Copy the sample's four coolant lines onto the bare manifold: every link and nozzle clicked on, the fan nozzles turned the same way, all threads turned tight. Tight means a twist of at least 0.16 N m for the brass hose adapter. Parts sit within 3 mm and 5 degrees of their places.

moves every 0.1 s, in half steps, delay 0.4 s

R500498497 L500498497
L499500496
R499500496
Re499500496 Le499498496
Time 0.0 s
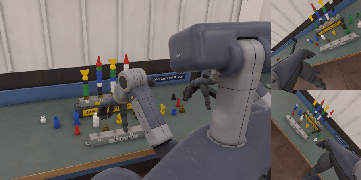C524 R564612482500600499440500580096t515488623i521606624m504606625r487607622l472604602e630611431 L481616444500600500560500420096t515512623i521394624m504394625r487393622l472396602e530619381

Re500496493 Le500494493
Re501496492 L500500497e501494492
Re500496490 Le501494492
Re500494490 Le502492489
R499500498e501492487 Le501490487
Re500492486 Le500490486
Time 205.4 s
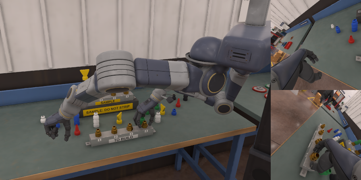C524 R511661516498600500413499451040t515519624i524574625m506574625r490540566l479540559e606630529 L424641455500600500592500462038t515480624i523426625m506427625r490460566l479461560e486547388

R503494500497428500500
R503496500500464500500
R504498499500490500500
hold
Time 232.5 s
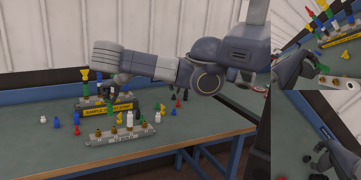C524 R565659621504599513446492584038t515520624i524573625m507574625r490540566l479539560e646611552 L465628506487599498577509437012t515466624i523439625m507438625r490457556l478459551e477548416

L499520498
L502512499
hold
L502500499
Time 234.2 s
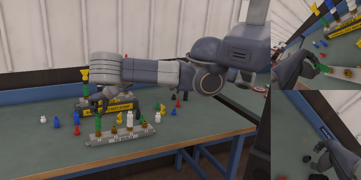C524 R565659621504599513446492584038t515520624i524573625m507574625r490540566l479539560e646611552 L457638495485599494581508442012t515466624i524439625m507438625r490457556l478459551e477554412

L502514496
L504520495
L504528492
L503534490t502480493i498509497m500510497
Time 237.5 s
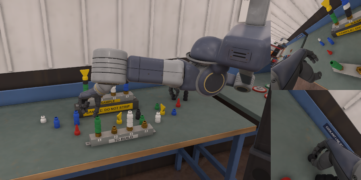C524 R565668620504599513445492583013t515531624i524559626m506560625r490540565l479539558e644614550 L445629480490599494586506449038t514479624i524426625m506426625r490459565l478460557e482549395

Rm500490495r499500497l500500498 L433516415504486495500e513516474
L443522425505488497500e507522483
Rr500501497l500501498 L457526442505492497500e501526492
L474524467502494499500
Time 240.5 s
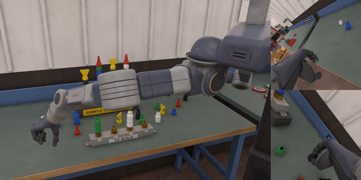C524 R548652601503599513436491576012t514532624i524558626m506559626r490542556l478542551e640612554 L415641446500600500594500467038t514479624i524427625m506426625r490459566l479461560e488556383

R423472408498482501500e430490515
R424472409500484500500e420486512
R425472408500484500500e417484507
R425472408498484501500e413482502
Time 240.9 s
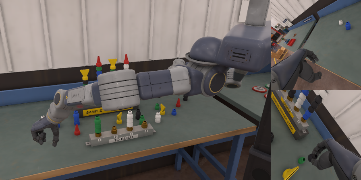C524 R530646581501599513427492567012t514532624i524558626m506559626r490542556l478542551e627612557 L415641446500600500594500467038t514479624i524427625m506426625r490459566l479461560e488556383

R425474408498484501500e410478497
R425474408501484502500e408474491 L504498499
R424474409501484502500e409474481
R424472409498484501500e408472474
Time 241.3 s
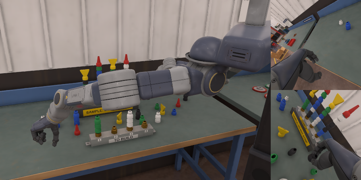C524 R513640560499599513419492558012t514532624i524558626m506559626r490542556l478542551e609608559 L415641446500600500594500467038t514479624i524427625m506426625r490459566l479461560e488556383

R425474408498482501500e411468467
R425474408501482502500e414466461
R425474408501484502500e417466451
R425476408498484501500e421466443
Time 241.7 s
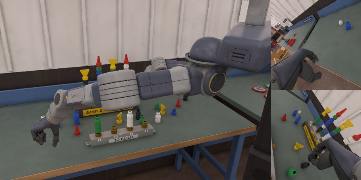C524 R495634540498599513412492547012t514532624i524558626m506559626r490542556l478542551e589602556 L416641446500600500594500467038t514479624i524427625m506426625r490459566l479461560e488556382

R425476408498484501500e426464437
R425478408501484502500e430462429
R427480410501484502500e436460423
R435490418500484503500e449468424
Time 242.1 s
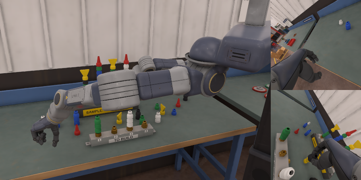C524 R477629519496599512407492536012t514532624i524558626m506559626r490542556l478542551e570594545 L415641446500600500594500467038t514479624i524427625m506426625r490459566l479461560e488556382

R447500435500488503500e463476430
R470514465500492503500
R492522489
R501520502
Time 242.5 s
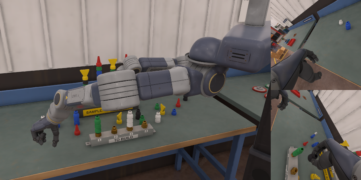C524 R460626500495599512403492524012t514532624i524558626m506559626r490542556l478542551e556586529 L415641445500600500594500467038t514479624i524427625m506426625r490459566l479461560e488556382

R504512502
hold
R503502500
R503500500
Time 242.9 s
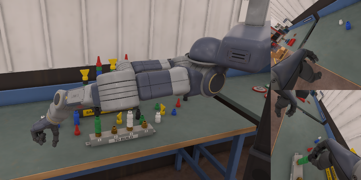C524 R455629494494599512403491521012t514532624i524558626m506559626r490542556l478542551e554586523 L416641446500600500594500467038t514479624i524427625m506426625r490459566l479461560e488556382

hold
hold
hold
hold
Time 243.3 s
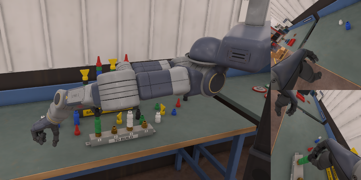C524 R455630494493599512403491521012t514532624i524558626m506559626r490542556l478542551e554586523 L415641445500600500594500467038t514479624i524427625m506426625r490459566l479461560e488556382

hold
R506496501
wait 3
R503500500503500500500
R502502499504500502500
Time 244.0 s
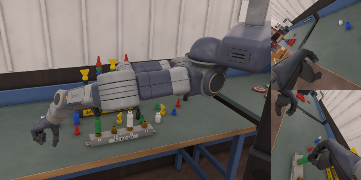C524 R456630495493599512403491521012t514532624i524558626m506559626r490542556l478542551e554586523 L416641446500600500594500467038t514479624i524427625m506426625r490459566l479461560e488556382

R502506499
R503510500
R504514502
R506514501
R506514501
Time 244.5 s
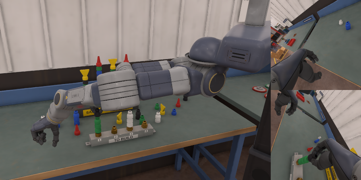C524 R455631495493599513403490520012t514532624i524558626m506559626r490542556l478542551e554587523 L416641446500600500594500467038t514479624i524427625m506426625r490459566l479461560e488556382

R506514501
R508518501
R508526501
R510534503
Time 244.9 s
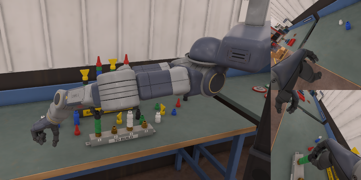C524 R455634495492599513403490520012t514532624i524559626m506559625r490542556l478542551e554588522 L415641446500600500594500467038t514479624i524427625m506426625r490459566l479461560e488556382

R511538505
R511538505
R510536503
R510526503
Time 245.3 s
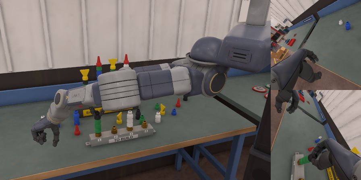C524 R455635495490599514403488520012t514532624i524559626m506560625r490542556l478542551e555589522 L416640445500600500594500467038t514479624i524427625m506426625r490459566l479461560e488556383

R507516503
R506508501
R506500501
hold
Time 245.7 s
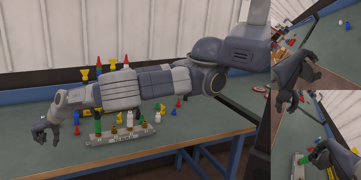C524 R456635495490599514403488520012t514533624i524560626m506561625r490542556l478542551e555589523 L416641445500600500594500467038t514479624i524427625m506426625r490459566l479461560e488557383

hold
hold
hold
Rt502514495i498492497m500492496r500501500
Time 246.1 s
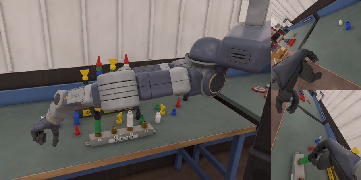C524 R455635495492599513403490520012t514533624i524559626m506560626r490542556l478542551e554589522 L415641446500600500594500467038t514479624i524427625m506426625r490459566l479461560e488556383

Rt501505499i499497499m500497499
Rt500499500i500501500m500501500r500499500
Rt500498500i500502500m500502500r500499500
Rt500497500i500503500m500503500
R504496499t500496500i500504500m500504500
R504476499t501488500i500513499m500512499r500500503l500498504
R505454504t501491500i499513499m500510499r500499503l500499503e494476509
R518448519500502500500i499508500r500499507l501498506
R535456539500506500500l500500503
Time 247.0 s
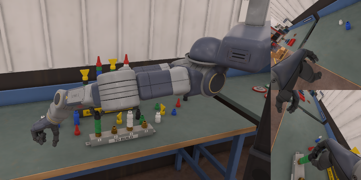C524 R456635495492599513403490520018t514530624i524563626m506563626r490542556l478542551e554589522 L416641446500600500594500467038t514479624i524427625m506426625r490459566l479461560e488556382

R553484565500508500500i500498500l500500503
R569512584500510500500r500500502l500500502
R576528591499512498500r500500502e562538574
R575532589499512498500r500500502e566534566
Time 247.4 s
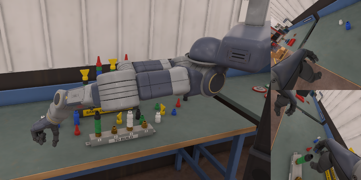C524 R458626497493599514403490522038t515521624i524575625m506573625r490541561l478540555e556586529 L415641445500600500594500467038t514479624i524427625m506426625r490459566l479461560e488556382

R574534587499510498500l500500501e572538557
R574536587499510498500e576538549
R572536589499512498500e579536542
R572538589499512498500l501499501e580534534
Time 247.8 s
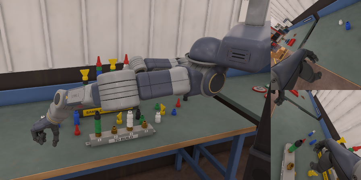C524 R473629516494599514405490530038t515520624i524573625m506574625r490540565l478540558e569594545 L416641446500600500594500467038t514479624i524427625m506426625r490459566l479461560e488556382

R571540587500512497500e581532528
R569542581500510497500e580530520
R558542569500508500500e570526509
R545542554500506500500e556522502
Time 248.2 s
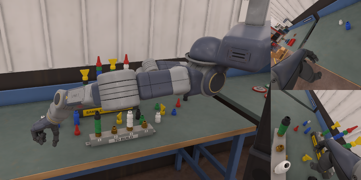C524 R488637535495599513408491538038t515520624i524573625m506574625r490541566l478540559e588603554 L416641446500600500594500467038t514479624i524427625m506426625r490459566l479461560e488556382

R526536530500504500500e530516498
R511528509
R504518502
R503510500
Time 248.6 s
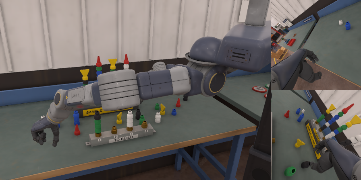C524 R502646552497599513411491544038t515520624i524573625m506574625r490541566l479539559e604609557 L416641446500600500594500467038t514479624i524427625m506426625r490459566l479461560e488556382

R503504500
hold
hold
hold
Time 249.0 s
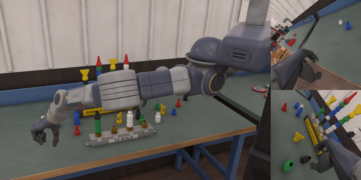C524 R504652554497599513411491545038t515520624i524573625m506574625r490541566l479539559e606611556 L415641446500600500594500467038t514479624i524427625m506426625r490459566l479461560e488556382

R500514500t500504500i500496500m500496500
R499530498
R500538500499500498500i500496500m500496500
R503538500t500503500i500496500m501496500
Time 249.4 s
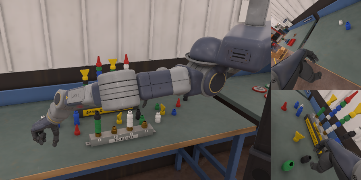C524 R504653554497599513411491545038t515520624i524573625m506574625r490541566l479539559e606611556 L416641446500600500594500467038t514479624i524427625m506426625r490459566l479461560e488556382

R503528500t500503500i500496500m501496500
R502514499i500496500m500496500
R502506499t500503500i500496500m500496500
Rt500503500i500496500m500496500
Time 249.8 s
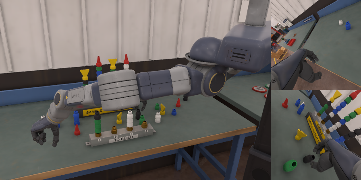C524 R504660554498599513411492545029t515524624i524568625m506569625r490541566l479539559e606613554 L416641446500600500594500467038t514479624i524427625m506426625r490459566l479461560e488556382

Rt500503500i500496500m500496500
Rt500503500i500496500m500496500
Rt500499500i500498500m500496500
Ri500501500m500496500
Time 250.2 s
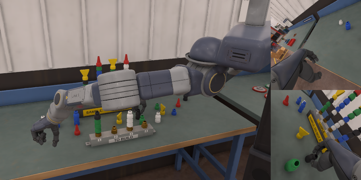C524 R504663554498599513411492545021t515528624i524563625m506564625r490541566l479539559e606614553 L416641446500600500594500467038t514479624i524427625m506426625r490459566l479461560e488556382

Rt500504499i500498499m500499499
Rt501513497i499494498m500497498r500500498l500500498
Rt502517496i499492498m499496498r500500497
R503496500t501512497i499495499l501500497
R504478499t501512496i499494498m499494497r500500497e497488510
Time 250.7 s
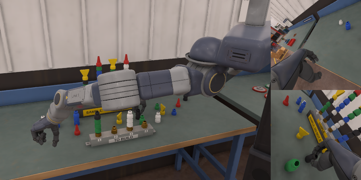C524 R504662554498599513411492545018t515527624i524562625m506560625r490541566l479539559e606614553 L416641446500600500594500467038t514479624i524427625m506426625r490459566l479461560e488556382

R503454500t501511497i499493498m500493497r500500497l501501497e492480516
R493430497t501512497i499492498m500492497e478474518
R479414491500502500500r500500497l500500498e458466517
R446420472500506500500l500500498e422456504
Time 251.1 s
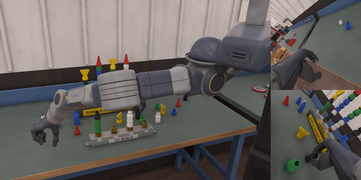C524 R504662554498599513411492545014t515531624i524560625m506561625r490540563l479539557e606613554 L416641446500600500594500467038t514479624i524427625m506426625r490459566l479461560e488556382

R414438455500510500500t501514496r500501497l500500498e391450484
R401456440500514500500e379450463
R404468426501514502500e382456444
R424476407501514502500r499501498l500501499e397464431
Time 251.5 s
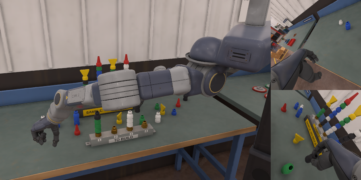C524 R500646553498599513412492547014t515530624i524559625m506560625r490540560l479540554e596606557 L416641446500600500594500467038t514479624i524427625m506426625r490459566l479461560e488556382

R449480389501516502500t501516495i498492497m500492496e413470422
R475486378501516502500t501517494l500501499e431480419
R496494376501514502500t501518494i498491497m500491496r500501499l500501499e447488422
R509504391501512502500
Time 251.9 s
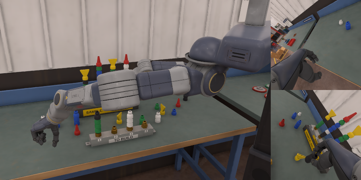C524 R478637538500599513417492555013t515531624i524559625m506560625r490541558l479540552e571596546 L415641446500600500594500467038t514479624i524427625m506426625r490459566l479461560e488556382

R513516410500508500500t501519494i498490497m500490496
R510524449500504500500i498490496r500501500
R507526483
R504522499
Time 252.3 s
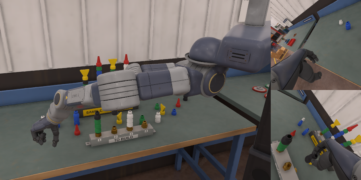C524 R473635512500599514424491564013t515531624i524559625m506560625r490542556l478541551e559593529 L416641445500600500594500467038t514479624i524427625m506426625r490459566l479461560e488556382

R503512500
R503506498
hold
hold
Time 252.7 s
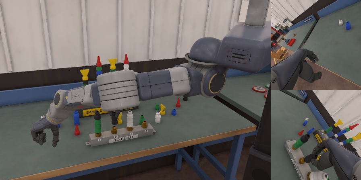C524 R474641502501599514426491567013t514531624i524558625m507560626r490543556l478542551e558595524 L415641446500600500594500467038t514479624i524427625m506426625r490459566l479461560e488556383

hold
R504498502
hold
hold
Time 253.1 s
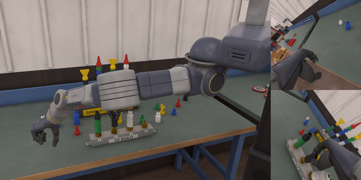C524 R474642502501599514426491566013t514531624i524558625m507560626r490543556l478542551e558596524 L416641446500600500594500467038t514479624i524427625m506426625r490459566l479461560e488556382

Rt503520494i498491497m499489495
hold
R502500499504500502500
R500504497505500504500
R502510499504500502500
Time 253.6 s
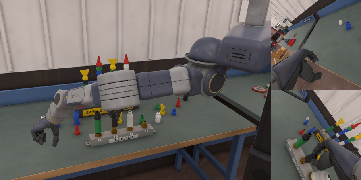C524 R474642502501599514426491566013t514531624i524558625m507560626r490543556l478542551e558596524 L416641446500600500594500467038t514479624i524427625m506426625r490459566l479461560e488556382

R503512500
R503514500
R503514500
R506514501
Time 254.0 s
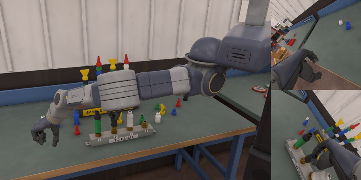C524 R474643502500599516426489566013t515531624i524559625m506560626r490543556l478542551e558596523 L416641446500600500594500467038t514479624i524427625m506426625r490459566l479461560e488556382

R506514501
R507520500
R509528499
R510536500
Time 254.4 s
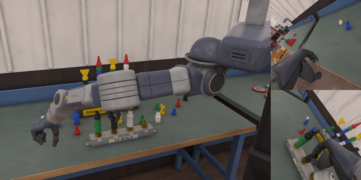C524 R474646502500599517426488566013t515531624i524559625m506560626r490543556l478542551e559598522 L416641446500600500594500467038t514479624i524427625m506426625r490459566l479461560e488556382

R510540500
R511540502
hold
R508528501
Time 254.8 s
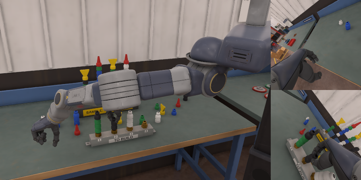C524 R474647502498598517426487566013t514532624i524559625m506561626r490543556l478542551e559598522 L416640445500600500594500467038t514479624i524427625m506426625r490459566l479461560e488556383

R506518501e497496500
R504510502
R504502502
R504502499
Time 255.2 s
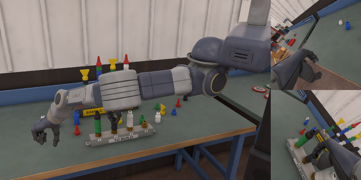C524 R474647502497598517426486566013t514532624i524560626m506561625r490543556l478542551e559598522 L416641445500600500594500467038t514479624i524427625m506426625r490459566l479461560e488557383

hold
hold
hold
Rt502515495i499492497m499492496 L503498500
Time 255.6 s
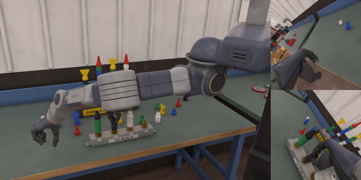C524 R474647502499599517426488566013t514532624i524559625m506560626r490543556l478542551e558597522 L415641446500600500594500467038t514479624i524427625m506426625r490459566l479461560e488556383

Rt501505499i500497499m500497499
Rt500499500i500501500m500501500
Rt500498500i499502500m500502500
Rt500497500i499503500m500504500
R503498500t500496500i500504500m500504500
R504476502t501488500i500514500m500512500r500498503l500498504
R506450505t501490500m500510499r500497504l500499503
R511434522500502500500t501494500i500508500m500507499r500498507l501498506
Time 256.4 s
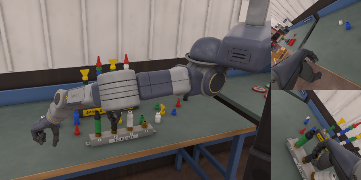C524 R474647502499599517426488566016t514530624i524561626m506562626r490543556l478542551e558597522 L416641446500600500594500467038t514479624i524427625m506426625r490459566l479461560e488556383

R518432546500504500500r500500504
R528456581500506500500t500501500i500499500r500500503l500500503
R537482608500506500500r500500502l500500502e541504576
R545498620497506500500r500499503l500500502
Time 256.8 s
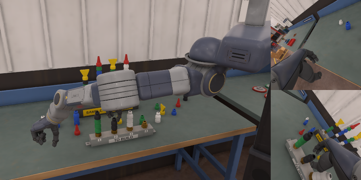C524 R474640503499599517426488566038t515520624i524574626m506573625r490541559l478540554e558595525 L415641446500600500594500467038t514479624i524427625m506426625r490459566l479461560e488556383

R548504620497508500500r500500502
R552510615500508500500r500500502
R557510612500508500500e569516556
R563512610499508498500e574512553
